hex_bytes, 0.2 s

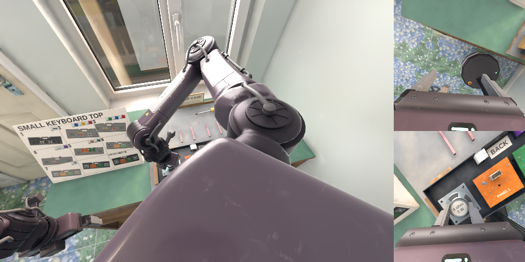R -119 633 269, 5 98 20, 96 0 -27, 43. L -362 555 2, 0 100 0, 88 0 48, 110. Base. Head -59 55. Camera 728, 0 82 57, 100 0 0

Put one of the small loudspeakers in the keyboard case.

7F77FD82080380B801B43800800800800800800000800800800800800
